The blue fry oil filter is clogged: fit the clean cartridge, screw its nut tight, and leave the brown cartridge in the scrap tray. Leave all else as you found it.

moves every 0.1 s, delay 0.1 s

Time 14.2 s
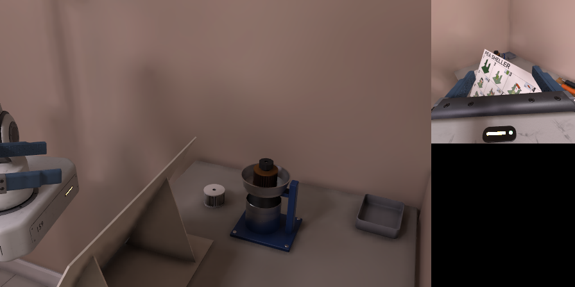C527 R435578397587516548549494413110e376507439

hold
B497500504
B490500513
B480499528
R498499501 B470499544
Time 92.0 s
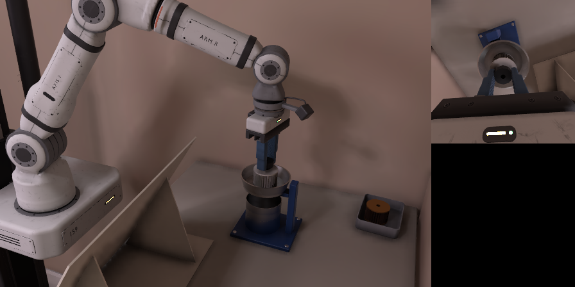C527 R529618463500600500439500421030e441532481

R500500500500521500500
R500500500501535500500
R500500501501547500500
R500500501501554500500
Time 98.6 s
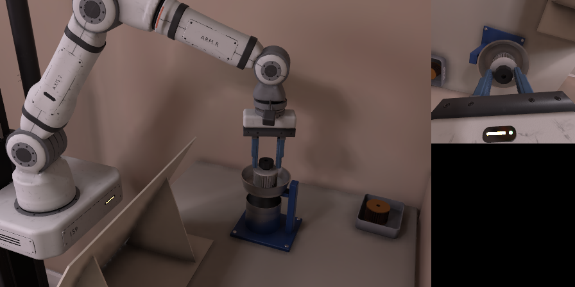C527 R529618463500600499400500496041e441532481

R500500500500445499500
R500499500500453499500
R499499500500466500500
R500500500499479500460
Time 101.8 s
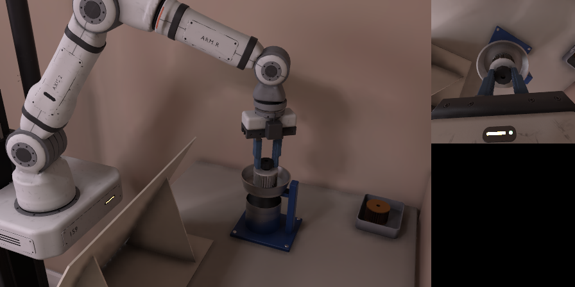C527 R528618463499600500600501508030e442532481

R501500500501558499500
R501500500501558499500
R500500500501558499500
R500500500501556499500
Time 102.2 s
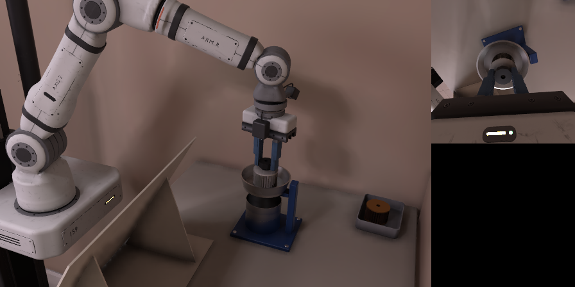C527 R529618463499600500573501432030e442532481

R500500500500554499500
R500500500500546499500
R500500500500535499500
R500500500500521499500
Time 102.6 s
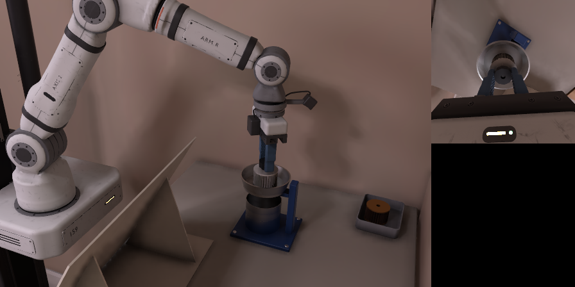C527 R529618463500600500512500401030e441532481

R500500500500509499500
hold
hold
R500500500500500500511
hold
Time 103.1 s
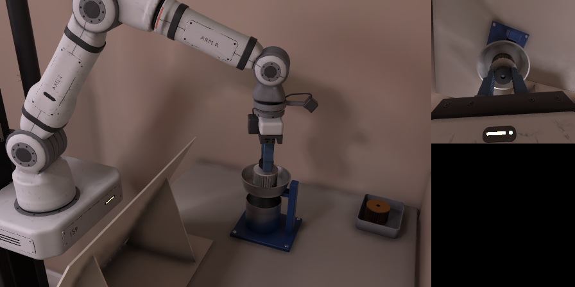C527 R529618463500600500499500400030e441532481

hold
hold
R500499500500498499500
R500499500500490500500
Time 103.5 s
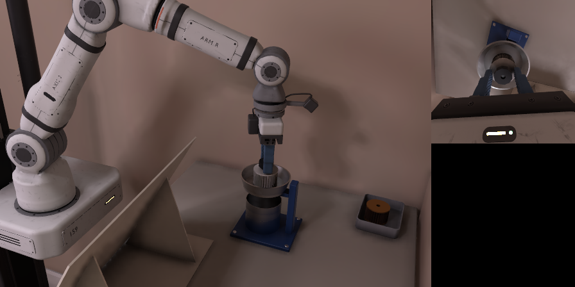C527 R529618463500600500499500400041e441532481

R500500500500480500500
R500500500500465500500
R500500500499453500500
R499499500499445500500
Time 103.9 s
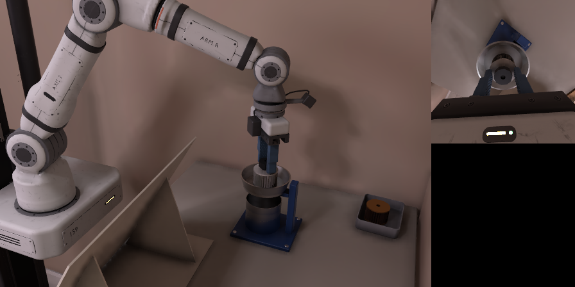C527 R529618463500600500527500404041e441532481

R500500501500442500500
R500500500500441500500
R500500500500442499500
R500500500499442499500
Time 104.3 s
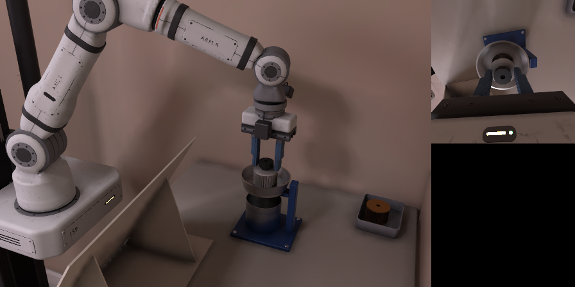C527 R529618463500600500592500462041e441532481

R499499500499441500500
R499500500499441500500
R500500500500442500500
R500500500500442500500
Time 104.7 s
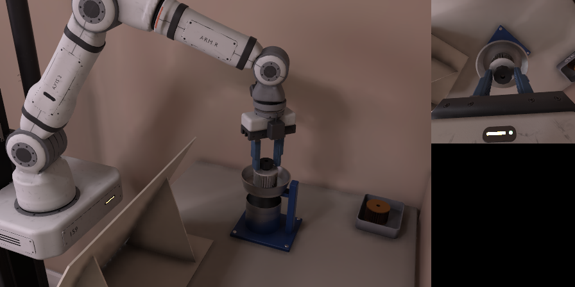C527 R529618463500600500590500543041e441532481

R500500500499441500500
R500500500499441500500
R500499500499441500500
R500500500499442500500
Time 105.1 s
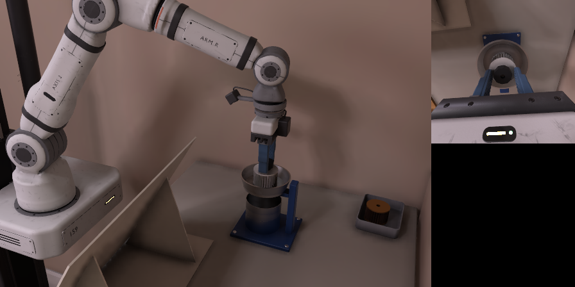C527 R529618463500600500529500596041e441532481

R500500500499442500500
R500500500500441500500
R500499500500441500500
R500500500499441500500
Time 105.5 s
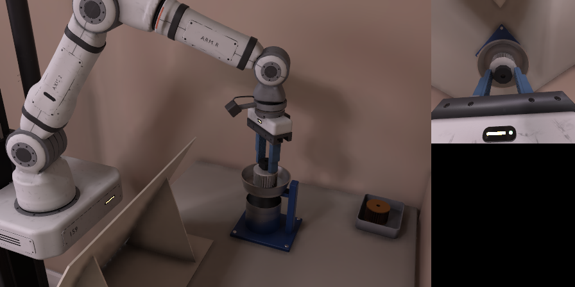C527 R529618463500600500448500586041e442532481

R499499500499442499500
R499500500500442499500
R500500500500442500500
R500500500499441500500
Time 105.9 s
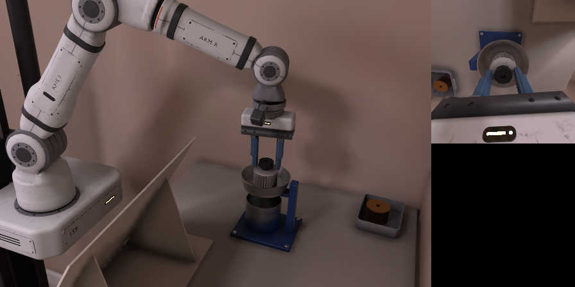C527 R528618463500600500402500520041e441532481

R500500500499441500500
R500499500499443500500
R500500500499448500500
R500500500500459500500
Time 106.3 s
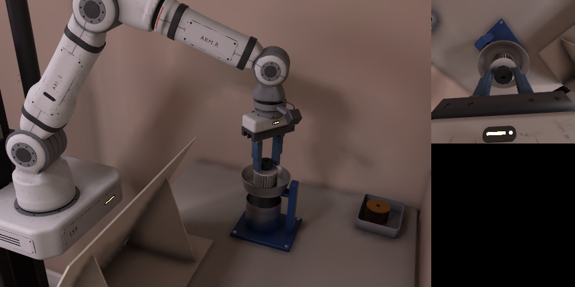C527 R529618463500600500419500442041e441532481

R499499500500472499460
R500499500500485499460
R500500500500494500460
hold
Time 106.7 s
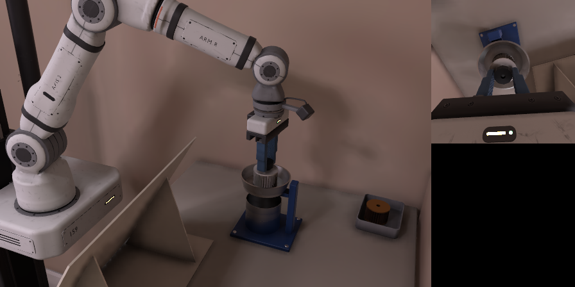C527 R529618463501600500444500417033e441532481

R500500501500502500500
R500500501500511500500
R500500501500521500500
R500500501501536500500
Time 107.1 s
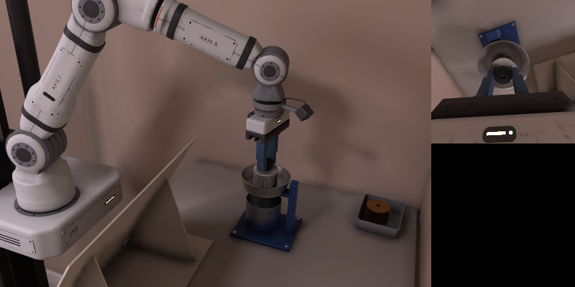C527 R529618463500600500440500420032e441532481

R500500501501548500500
R500500501501555500500
R500500501501557500500
R500500501502558500500
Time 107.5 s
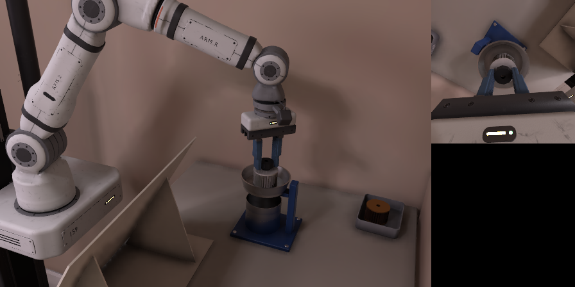C527 R528618463500600499402500480032e441532481

R500500501502559500500
R501500501502559500500
R501500501501559500500
R501500501501559500500
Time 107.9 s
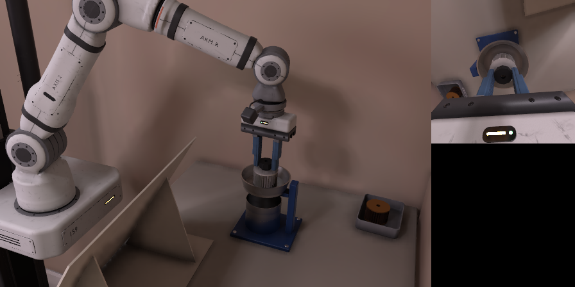C527 R528618463499600500419500559032e441532481

R501500501501559500500
R501500501501558500500
R501500501501558499500
R501500500501559499500
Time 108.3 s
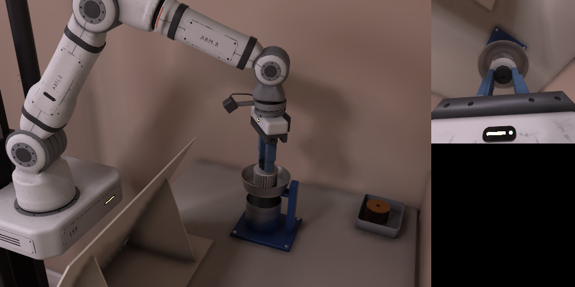C527 R528618463499600499489501599032e441532481

R501500500501559499500
R501500500501559500500
R501500500501559499500
R501500500501559499500
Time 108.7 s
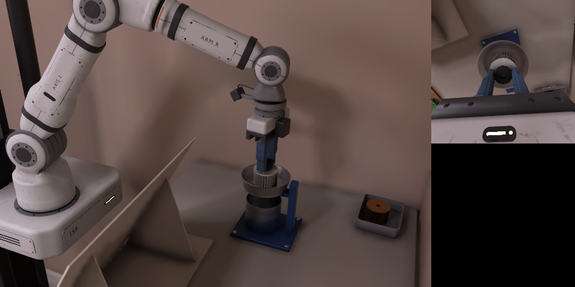C527 R528618463499600499567501574032e442532481

R501500500502558499500
R501500500502558499500
R501500500501559499500
R501500500501559499500
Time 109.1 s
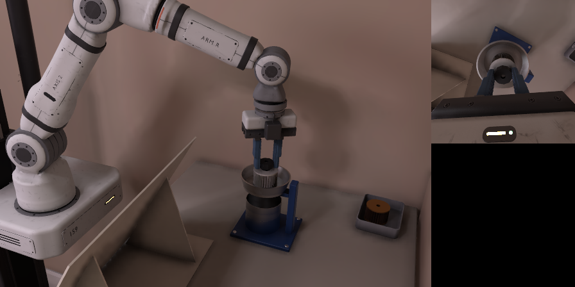C527 R528618463499600500599501511032e442532481

R501500500501559499500
R501500500500559499500
R500500500500558499500
R500500500500556499500
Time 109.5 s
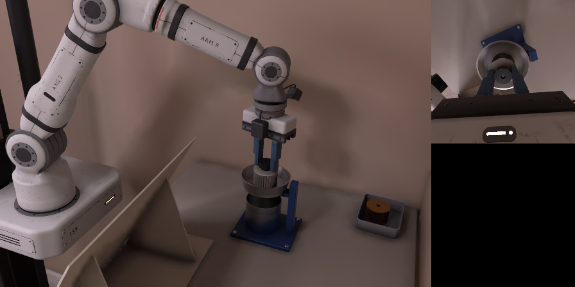C527 R528618463499600500575501433032e442532481

R500500500500552499500
R500500500500542499500
R500500500500529500500
R500500500500515500500
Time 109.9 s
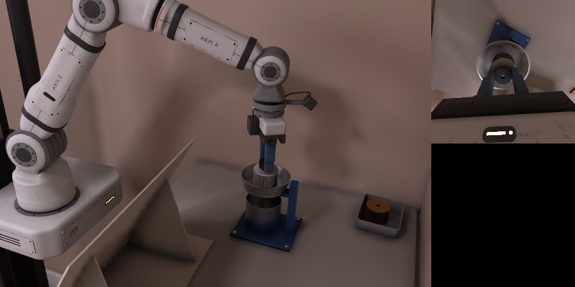C527 R529618463500600500507500400032e441532481

hold
hold
R500500500500500500510
hold
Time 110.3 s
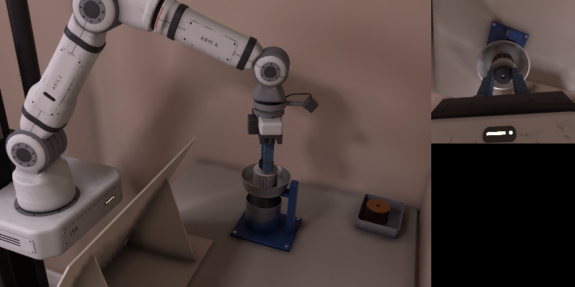C527 R529618463500600500499500400032e441532481

hold
hold
R500500500500498500500
R500500500500490500500
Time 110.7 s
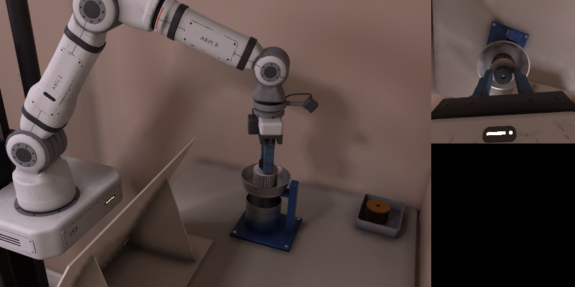C527 R529618463500600500499500400042e441532481

R500500500500479500500
R500500500500463500500
R500500500500451500500
R500500500499444499500
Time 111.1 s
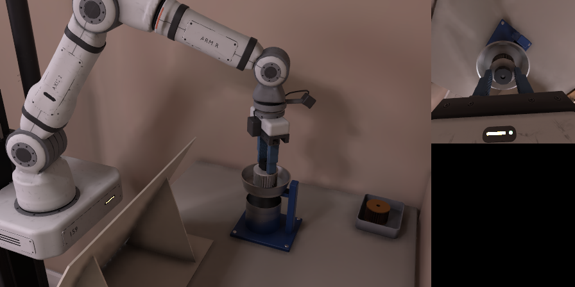C527 R529619463500600500537500407042e442532481

R500499500499441499500
R499499501499440500500
R499500500500440500500
R500500500500440500500
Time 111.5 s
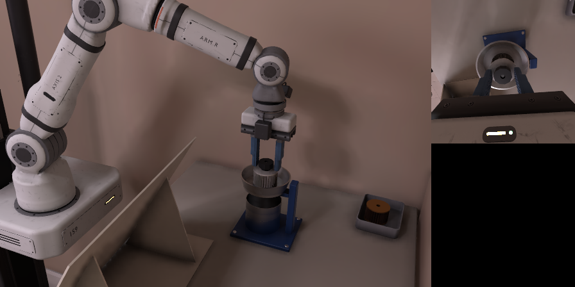C527 R529618463500600500589500455042e441532481

R500500500499440500500
R500500500499440500500
R500500500499440500500
R500499500500440500500
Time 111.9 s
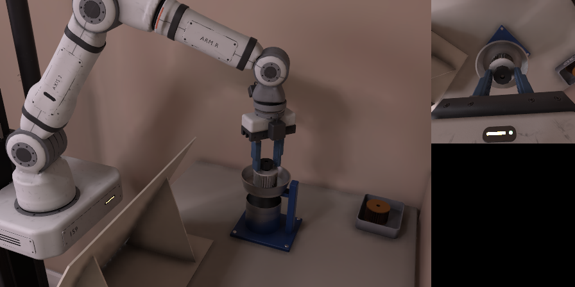C527 R529619463500600500588500548042e441532481

R500499500500440500500
R500500500499440500500
R500500500499441500500
R499500500499442500500
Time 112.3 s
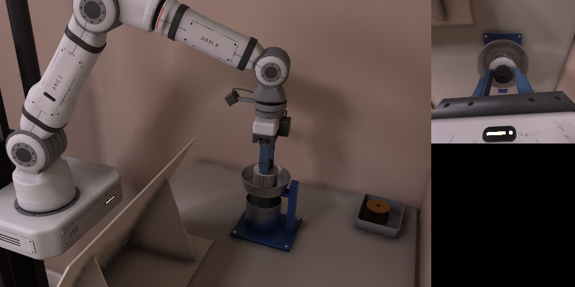C527 R529618463500600500532500595042e442532481

R500500500500446500500
R500500500500457500500
R500500500500470500460
R500499500500485499460
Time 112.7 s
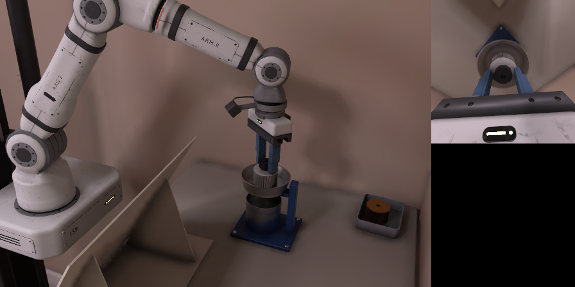C527 R529619463499600500455500589042e442532481

R500499500500495499460
R499499500500499500467
hold
hold
R500500500499502500500
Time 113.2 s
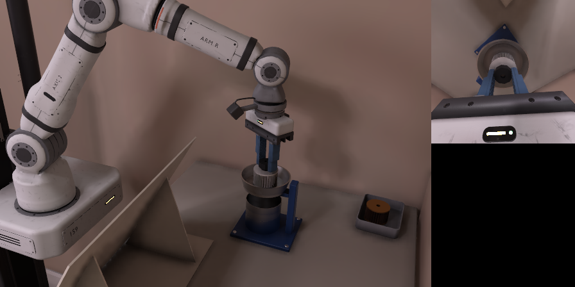C527 R529618463500600500447500585030e441532481

R500500500500510500500
R500500500500519500500
R499500500500533500500
R499500500500544500500
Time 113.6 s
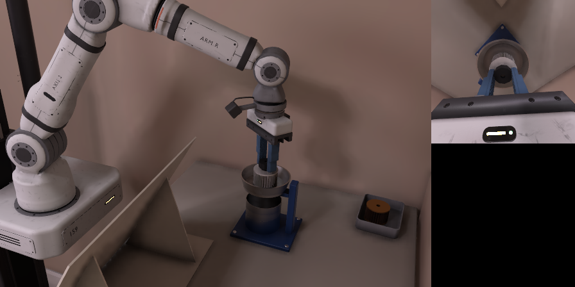C527 R529618463500600500455500589030e441532481

R499500500500551501500
R499500500501554501500
R499500500501556500500
R499500501501556500500
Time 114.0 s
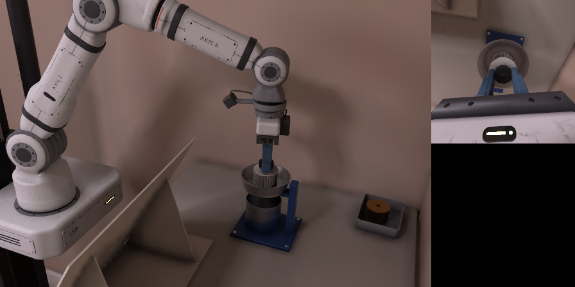C527 R529619463500600500516500599030e441532481

R499500501502556500500
R500500501502555500500
R500500501502552500500
R500500501502548500500
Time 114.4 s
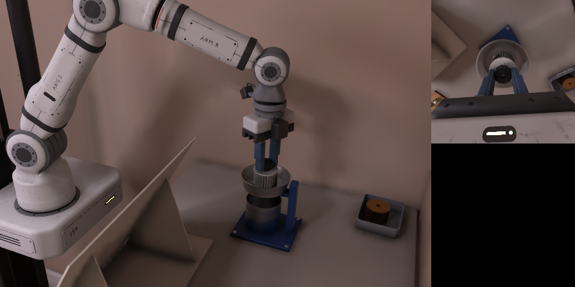C527 R529619462500600499587501549030e441532481

R500500502502539499500
R500500502502531499500
R501500502502526499500
R501500502502526499500
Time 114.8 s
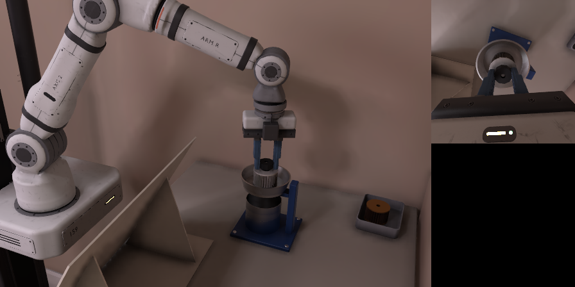C527 R528619462499600499600501494030e442532481

R501500502502526499500
R501500502501526499500
R501500502501524499500
R501500501501521499500
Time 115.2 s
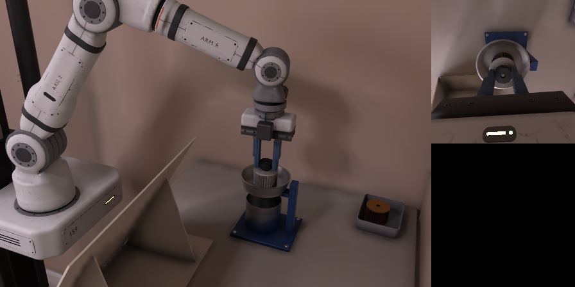C527 R528619462499600499592500461030e442532481

R501500501501514499500
hold
hold
R501500501501504499515
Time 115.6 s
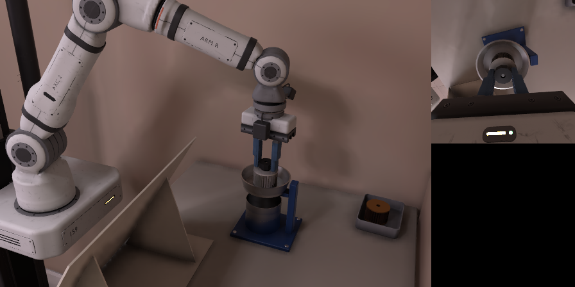C527 R528619462499600499585500447030e442532481

hold
hold
hold
R500497500500501500514
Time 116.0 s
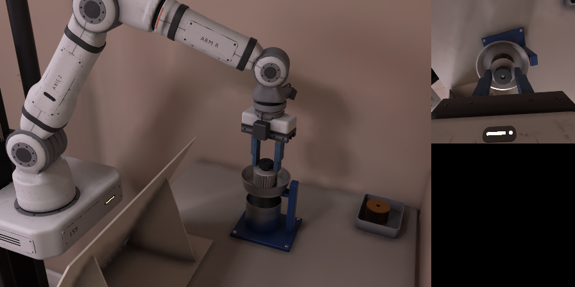C527 R529619463500600500583500445045e441532481

R500489500
R499478500500500500526
R495465501500501497500
R489457503500501494500
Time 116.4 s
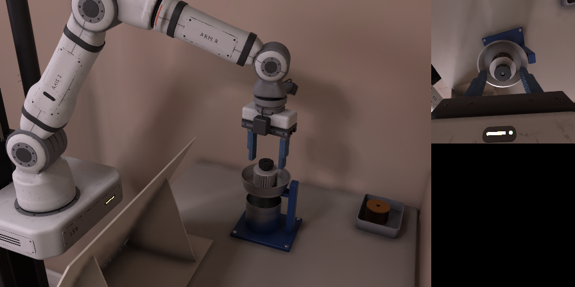C527 R529614463500600500583500444068e440531481

R477455505501502488500
R467459506501503484500
R461463507501504481500
R462467508500504480500
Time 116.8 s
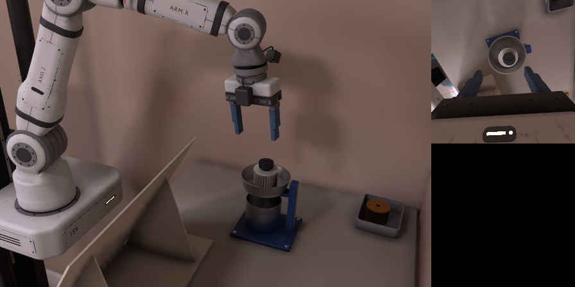C527 R520597465515599500580488441080e422523485

R470474507500503484500
R479482504500502489500
R491492502500501495500
hold
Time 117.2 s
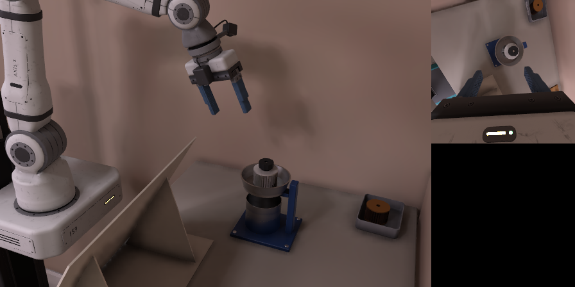C527 R508587467536593499573471438080e396517490

hold
hold
hold
R500499500
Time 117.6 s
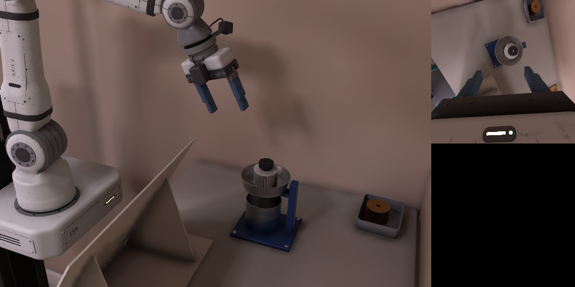C527 R507586468539592499572469438080e395517490

hold
hold
hold
hold
